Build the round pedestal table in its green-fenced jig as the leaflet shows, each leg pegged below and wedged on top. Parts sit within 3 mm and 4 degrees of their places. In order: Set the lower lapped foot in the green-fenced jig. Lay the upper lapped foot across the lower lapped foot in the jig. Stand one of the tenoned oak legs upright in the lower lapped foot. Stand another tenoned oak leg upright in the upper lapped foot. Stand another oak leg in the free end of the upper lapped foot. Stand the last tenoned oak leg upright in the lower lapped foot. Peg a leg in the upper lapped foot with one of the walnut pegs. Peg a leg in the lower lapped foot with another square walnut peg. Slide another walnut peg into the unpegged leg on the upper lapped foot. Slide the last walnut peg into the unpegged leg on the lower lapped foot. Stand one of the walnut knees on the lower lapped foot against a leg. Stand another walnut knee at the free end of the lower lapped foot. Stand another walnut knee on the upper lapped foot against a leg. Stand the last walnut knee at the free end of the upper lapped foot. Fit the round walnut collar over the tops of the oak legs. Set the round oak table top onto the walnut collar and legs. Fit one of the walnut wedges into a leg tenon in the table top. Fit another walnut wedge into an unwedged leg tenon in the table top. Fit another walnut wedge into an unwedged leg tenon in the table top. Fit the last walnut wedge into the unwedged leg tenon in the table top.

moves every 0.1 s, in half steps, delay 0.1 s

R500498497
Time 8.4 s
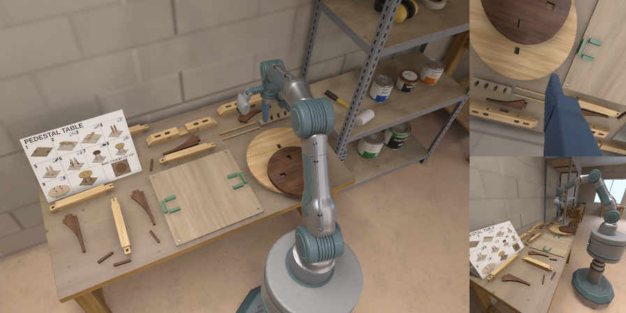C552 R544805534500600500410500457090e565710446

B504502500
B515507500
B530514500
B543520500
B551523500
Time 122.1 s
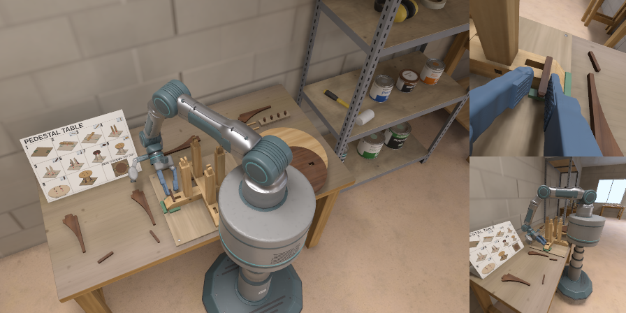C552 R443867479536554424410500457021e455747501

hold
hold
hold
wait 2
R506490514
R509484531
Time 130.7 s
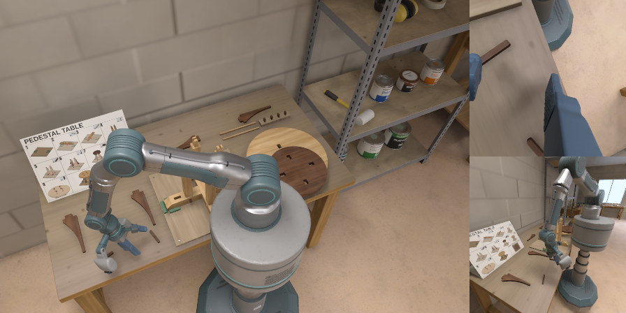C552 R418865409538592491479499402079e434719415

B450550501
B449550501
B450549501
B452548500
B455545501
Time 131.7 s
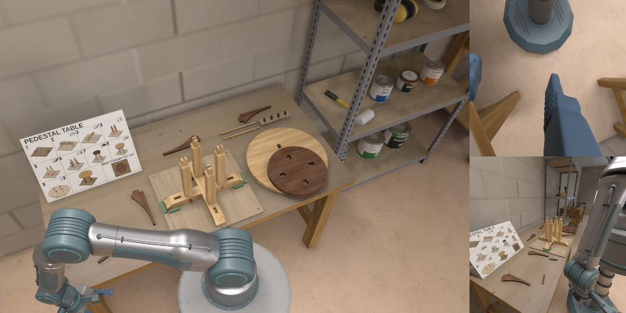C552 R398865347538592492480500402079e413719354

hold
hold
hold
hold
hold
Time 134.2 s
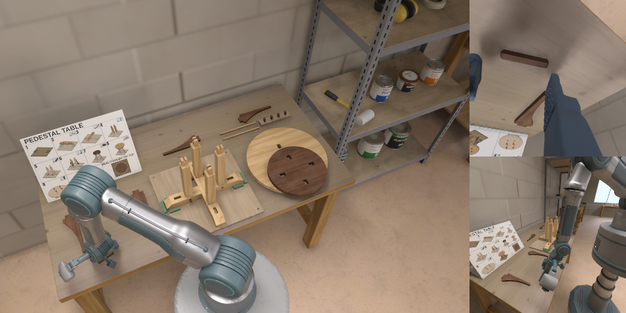C552 R377871408466591522426488433079e418719386

R503530494
R503532497
R501524499
R503510500
R504502499
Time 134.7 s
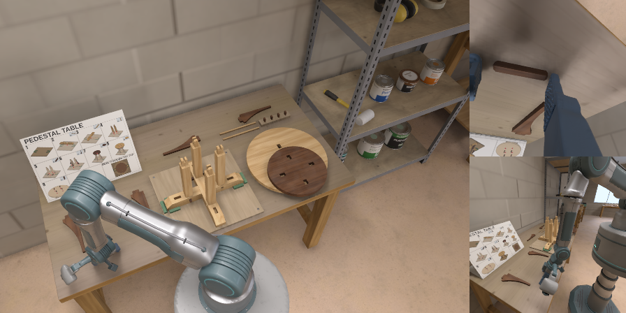C552 R377878407466591522426489433079e415725386

hold
R503500500500500500490
hold
R503502500
hold
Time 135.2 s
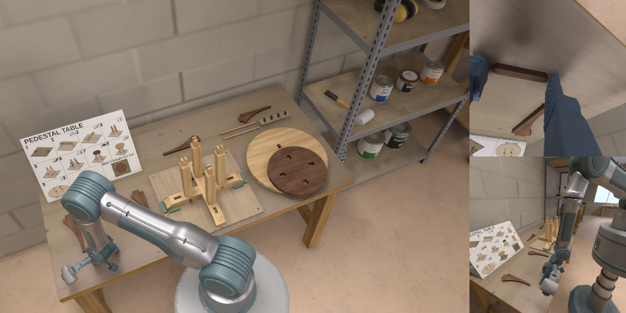C552 R377878407466591522426488433070e415725386

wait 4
R501502499500500500490
R501502499500500500490
R501502499500500500490
hold
hold
hold
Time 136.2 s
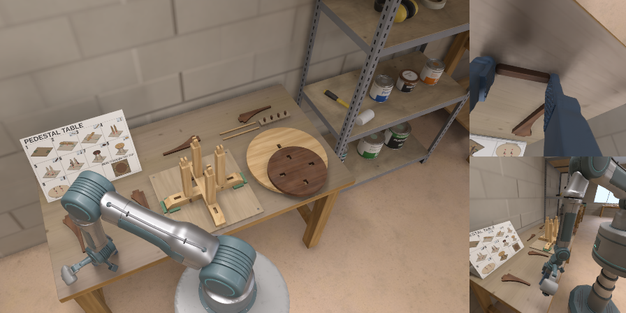C552 R377878407467592522426489433066e415725386

hold
R501502499499500501504
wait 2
R503480500
R509458503500502503500
R543450519501506501500
R581458537503510500500
R605470550503514500500
R614478552503516500500
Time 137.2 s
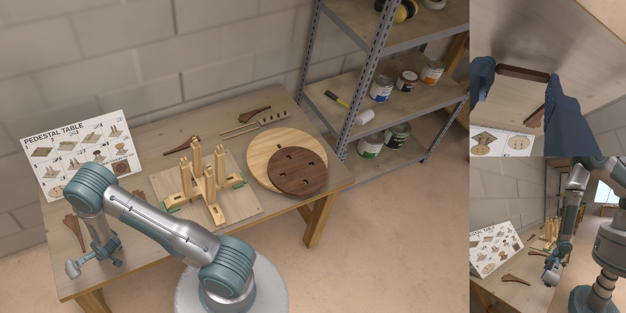C552 R385870411466591524424489436066e420717390

R617482552503518500500
R618482554504516499500
R618482554504516499500
R618484551503516500500
R618484551503518500500
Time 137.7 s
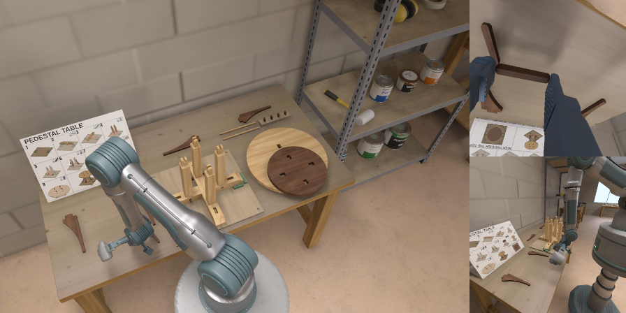C552 R415865424470591530416489447066e432712406

R618484551503518500500
R617484552503518500500
R617484552503518500500
R618486551503516500500
R618486551503516500500
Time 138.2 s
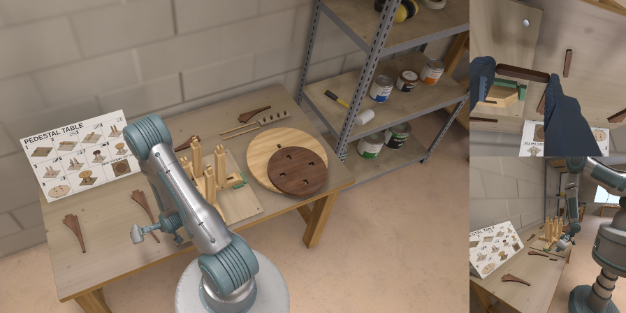C552 R444862438474590535409489460066e453710426

R618488551503518500500
R618492551503518500500
R617498549504518501500
R611504547504518501500
R591510538501516501500
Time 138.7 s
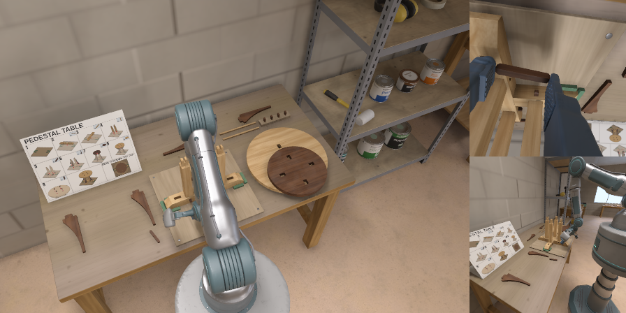C552 R475860451478589541404489474066e485709441

R565512527501510501500
R534508514
R511500503501502499500
hold
hold
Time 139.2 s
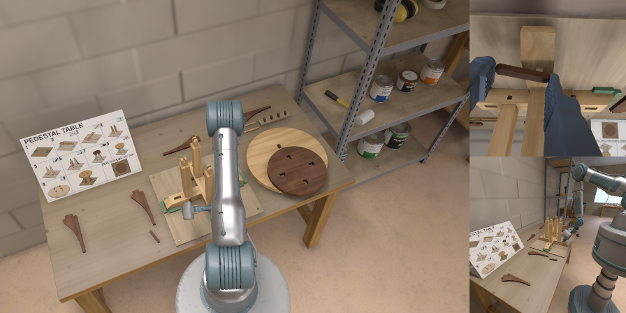C552 R490862458480588544403487481066e501712445

hold
hold
R497498497
hold
R497498497
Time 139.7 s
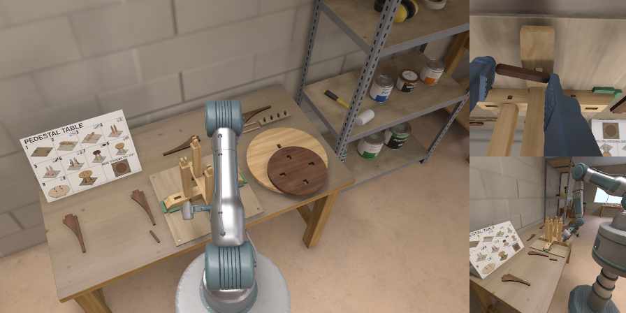C552 R490862457481588544403488481066e501712445

hold
hold
R500504497
R501510496
R501512496
R501510496
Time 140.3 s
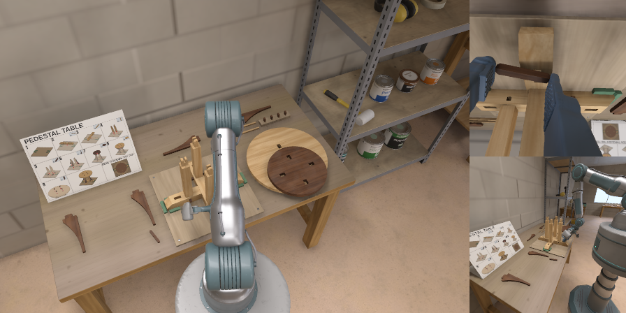C552 R489863457481588544403488481066e501713445

R500504497
hold
hold
R500500497500500500512
hold
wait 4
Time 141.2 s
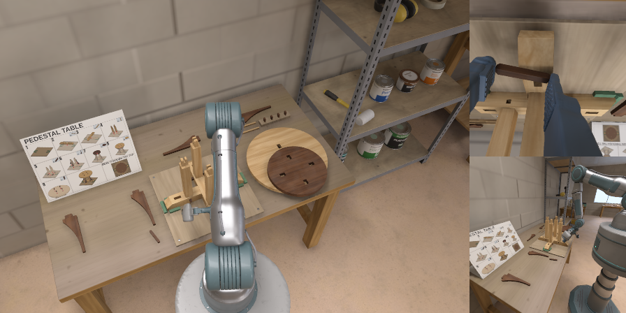C552 R490865457481588544403488481069e501715446

hold
hold
R497486497
R496462496
R501430496494512497500
R515404493483530492500
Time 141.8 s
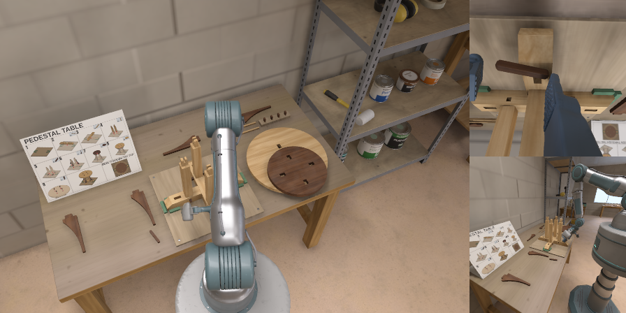C552 R489862457481588544403488481078e500711444

R528394491473544490500
R535400487467552491500
R534412488463556498460
R527420490462556508460
R524436493465550516460
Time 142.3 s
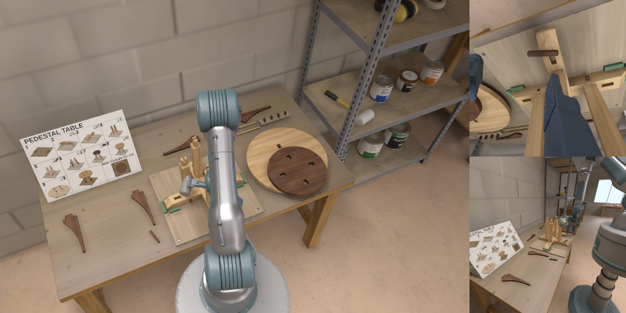C552 R496838455499597526402494521077e498682423

R520456494472540520464
R517474494478534523500
R514482497479534527500
R517494500476538533500
R520512500474540539500
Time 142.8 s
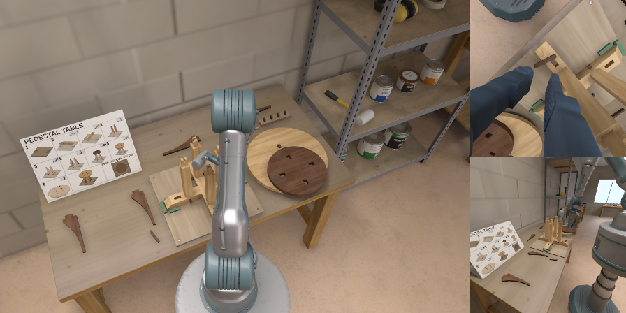C552 R501827454486599504419487557021e509675416

R521534501472542540500
R516554501469542540500
R509572503468542539500
R500584508467542537500
R492592514465542536500
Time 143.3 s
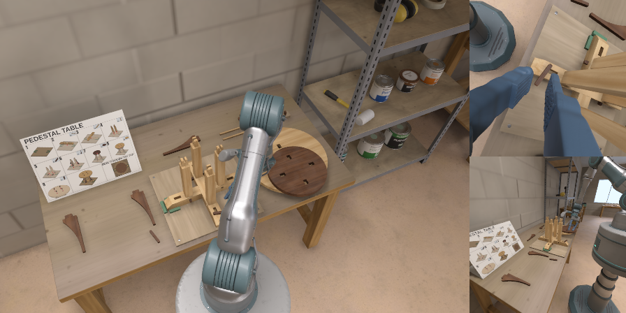C552 R506838455452587490452483586021e528692430

R489588517468536530500
R487574516473528524500
R489548511482518516500
R493522504493510507500
hold
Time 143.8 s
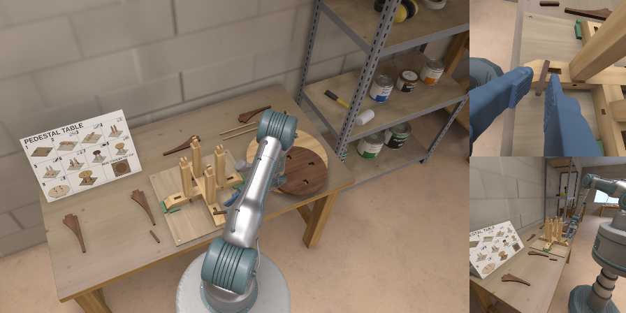C552 R503859459428568486481500598021e540723443

hold
hold
R493516496
R486534492
R487538490
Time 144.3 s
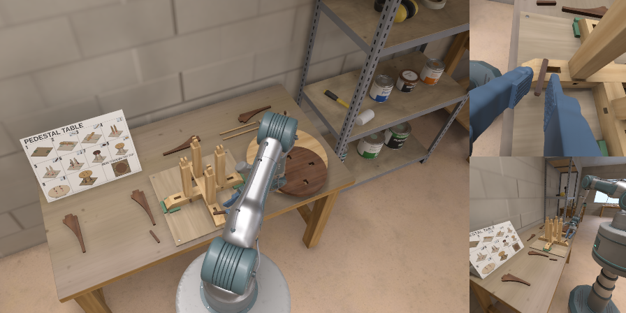C552 R503860459428568488483500599021e540724444

R496528493501500499500
R500514494
hold
hold
R499498499500500500485
hold
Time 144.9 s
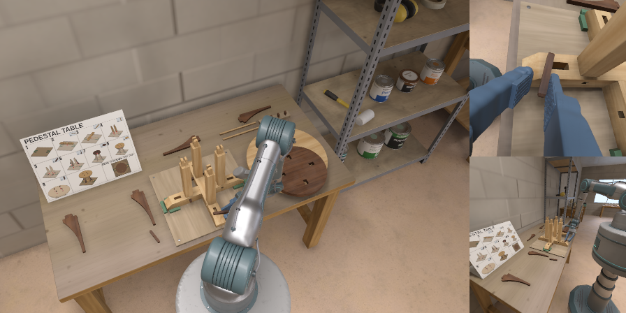C552 R501867458428569488483500599021e540730446

hold
R500496497
hold
hold
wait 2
R507490513500496500500
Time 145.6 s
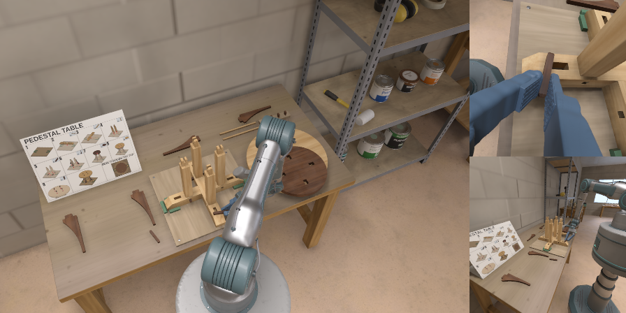C552 R501867458428568487483500599009e540730446

R515482528500490500500
R519488546500484500500
R518502556500482500500
R512514562500478500500
R504520559501478499500
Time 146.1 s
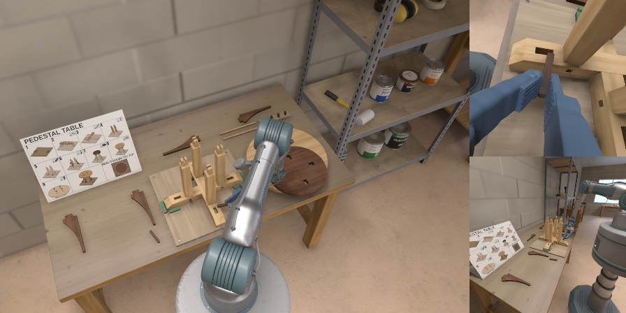C552 R505866469430568479471500596009e539733447

R494524552501478499500
R488524541500482500500
R490516521501490501500
hold
hold
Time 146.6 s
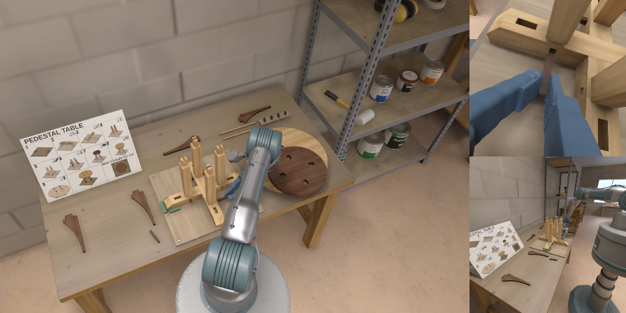C552 R504872480434568468457500590009e533747450

R499496499
hold
R494498497501504499500
R491498494501506499500
R489498494
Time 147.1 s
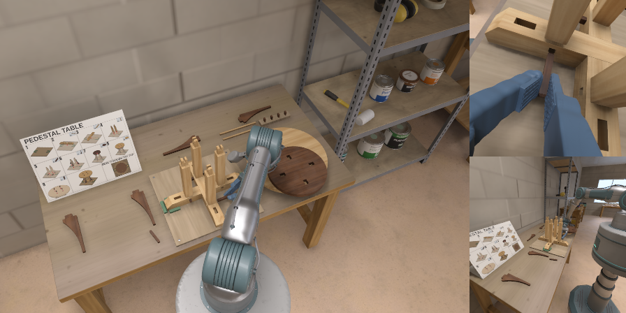C552 R504872480434569470459500591009e533746450

R487498493
R480498489
R473496485
R469496483
R469496483
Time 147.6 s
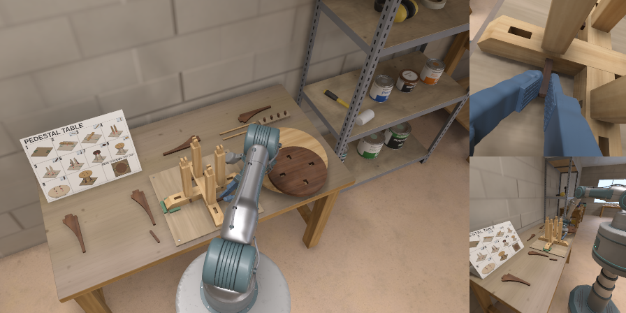C552 R499872477434569471460500592009e531744451

R480498489
R491498494
hold
hold
R499498499500500500506
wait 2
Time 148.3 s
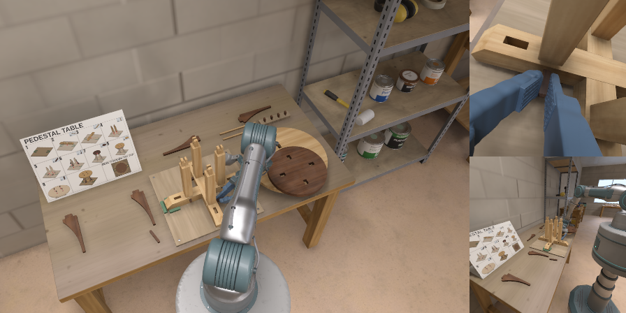C552 R495872476434569471460500591009e528743451

hold
hold
hold
R509496503
R524496512
R536498518
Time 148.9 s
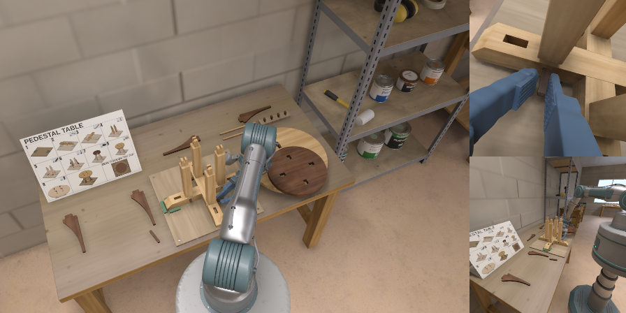C552 R496872477434569471460500591015e529743451

R540498519
R531498511501504499500
R518498498503514494500
R508500489504524490500
R505500486504532487500
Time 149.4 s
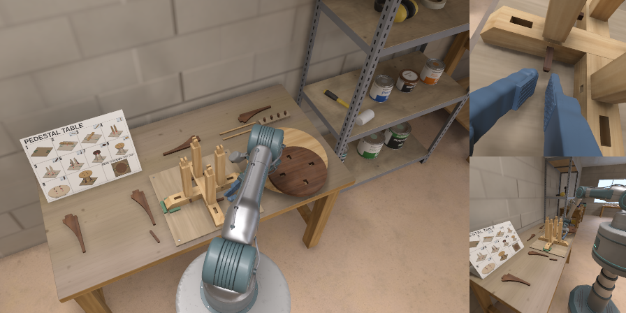C552 R504872480433571476466500594015e534744450

R508502486503534489500
R508502486503528489500
R498500487501518493500
R483498486
R474496486
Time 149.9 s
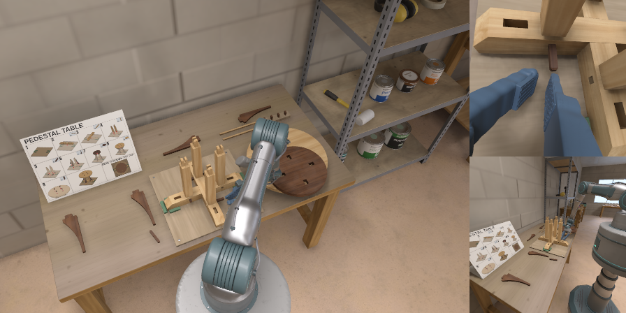C552 R505873476436576493488500599015e536735448

R472496486
R474496486
R480496489
R486496492
hold
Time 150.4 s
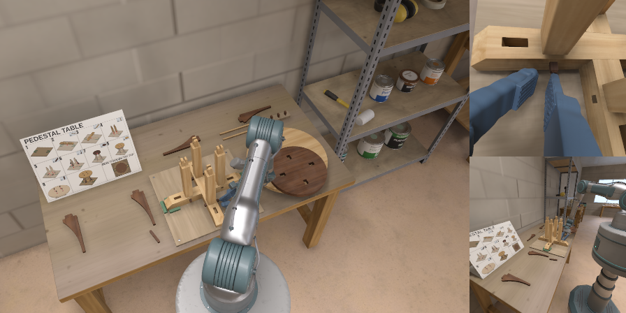C552 R499873474436576492488500599015e532733449

hold
hold
R518480504
R535462504501500499500
R535442478504500501500
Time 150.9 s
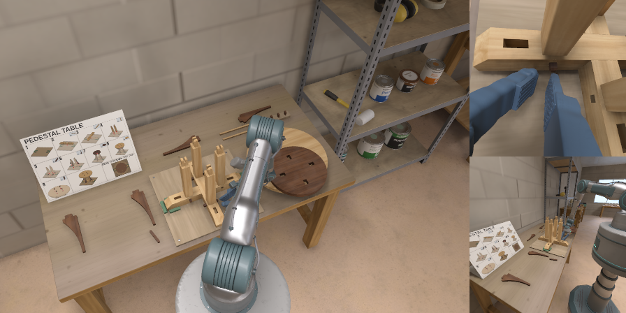C552 R501871474436576492488500599015e533732448

R515438439509498503500
R492452405510496504500
R473474384510494504540
R460490377510492504540
R453496379511492503540
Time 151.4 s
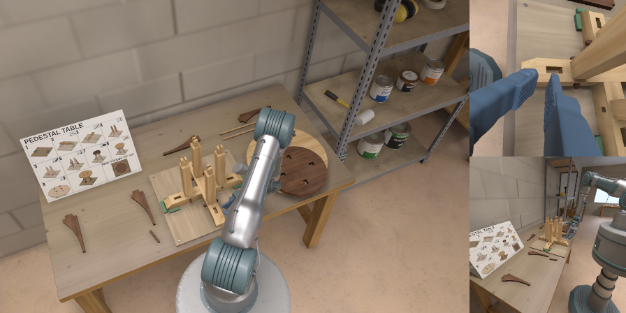C552 R501860455434575497485492599015e538718442

R442500385510488501540
R431504391507484498540
R412506406504480496525
R399508424503476491500
R386512451503472489500
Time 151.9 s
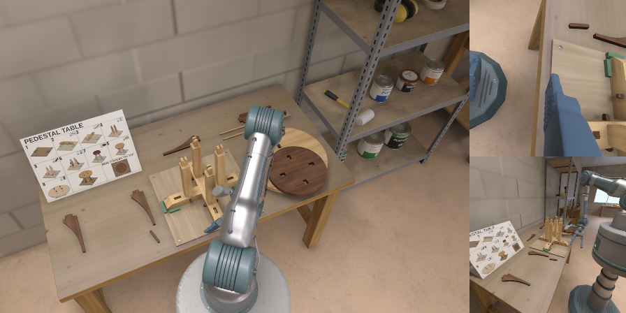C552 R483861428436576494473485595080e530717444

R381516476501472487500
R378518504503474486500
R380518523504476484500
R382518538505478486500
R385518544507480487500
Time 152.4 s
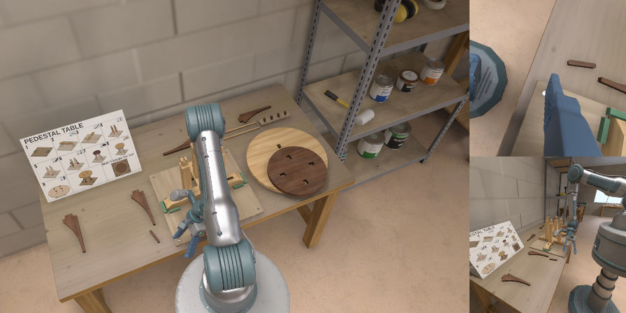C552 R452866427450585482449489585080e487716445

R387518547508482486500
R395518545511484486500
R413514541511488489500
R437510531508492494500
R466504517506496497500
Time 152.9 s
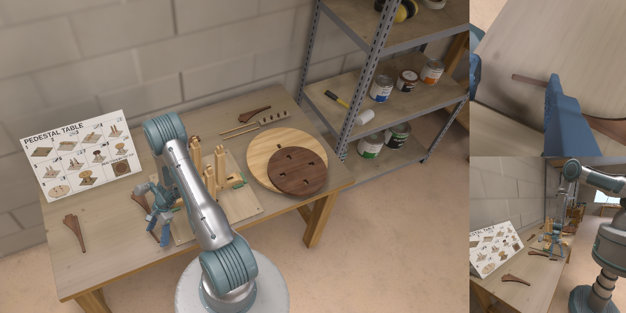C552 R426871438463591482436490576080e460718435

hold
hold
hold
hold
hold
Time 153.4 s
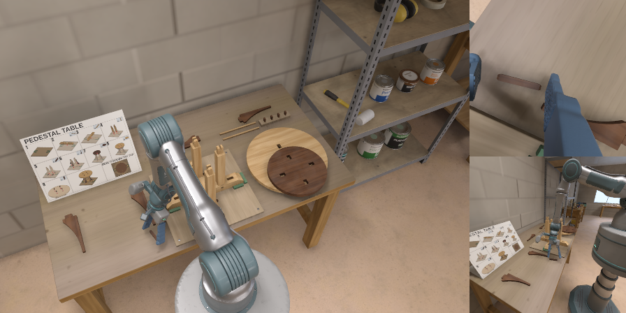C552 R423871440464592483435489575080e457719433

hold
R504498499
hold
hold
hold
R501514499
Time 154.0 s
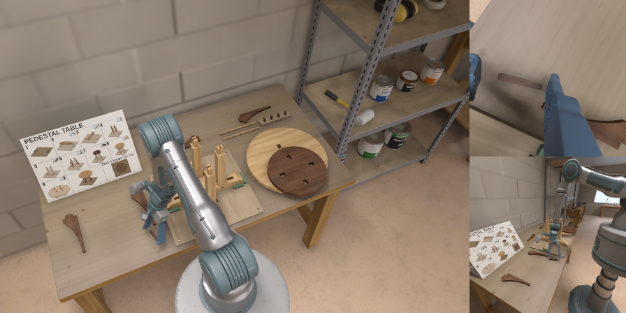C552 R423872440464592483435489575080e457719434

R500530497
R500534497
R501524499
hold
R503502497
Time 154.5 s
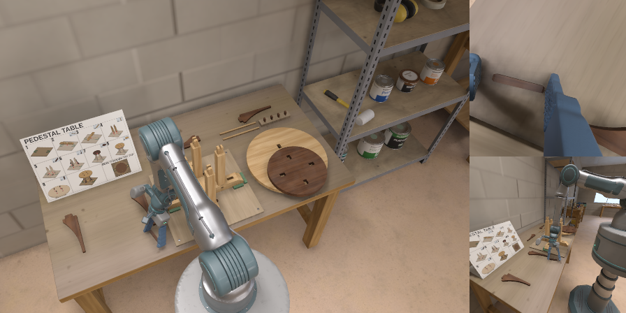C552 R423878440464592483435489575080e456725435

hold
R501498499500498500489
R500498500
R501500499
hold
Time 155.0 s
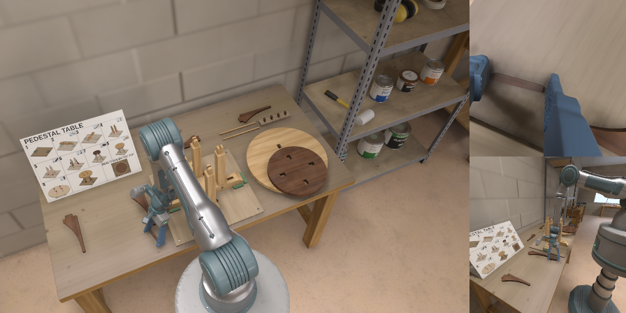C552 R423878440464592482435489575069e456725436

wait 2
R501500499
hold
R501500499501502501490
R501500499501502501490
R501500499499500501494
R497500500500500503493
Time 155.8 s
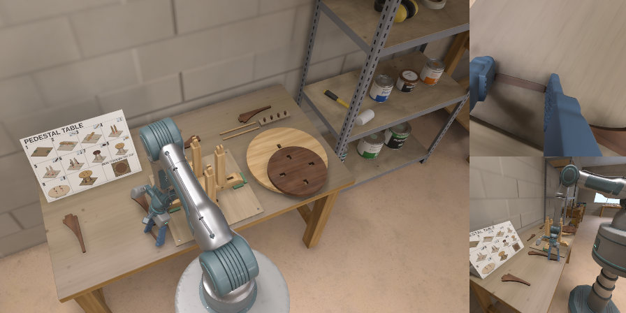C552 R424878440464592482435489575067e456725436

R500500500501500501500
hold
hold
hold
R501478499
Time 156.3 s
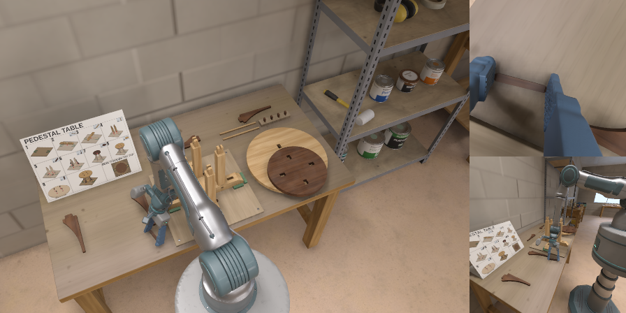C552 R424878440465592482435490575066e456725436

R508456494500500503500
R544448484499504507500
R583456469496508513500
R610466462495510517500
R618474459496510518500
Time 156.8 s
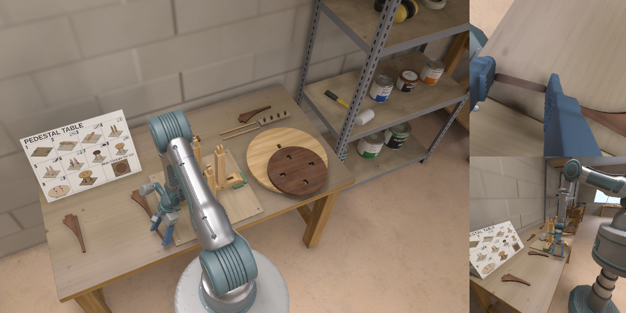C552 R435869436458589483439486578066e464717437

R618480459500512517500
R618482462503512517500
R621484467504514515500
R623484477504516515500
R623486497506518514500
